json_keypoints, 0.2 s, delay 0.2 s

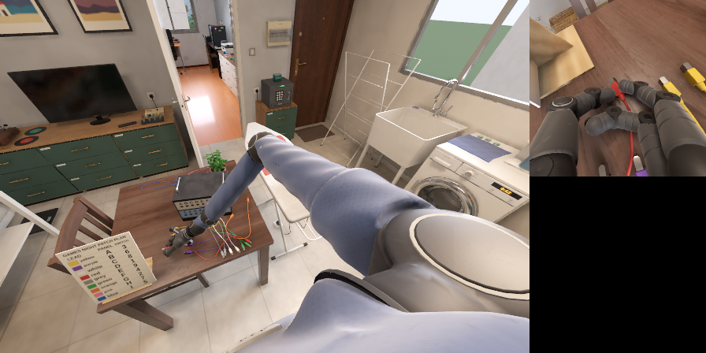R 793 136 761, 33 66 -67, 74 -62 -26, 0, tips 0 -15 168, 15 10 174, -15 -25 119. Base. Camera 128 -49 1731, 61 -39 -69, -54 -84 0
{"arm": {"points": [753.6, 56.3, 841.9, 785.6, 142.2, 763.9, 800.3, 129.8, 758.8], "thumb": [0.0, -15.0, 168.3], "index": [15.2, 9.9, 174.2], "middle": [-15.2, -25.1, 118.9]}, "base": [0.0, 0.0, 0.000]}

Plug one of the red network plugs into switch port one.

{"arm": {"points": [753.3, 56.2, 840.6, 785.4, 142.0, 762.5, 800.1, 129.6, 757.4], "thumb": [0.0, -2.6, 162.0], "index": [15.2, -0.3, 169.5], "middle": [-15.2, -25.2, 119.3]}, "base": [0.0, -0.1, 0.000]}
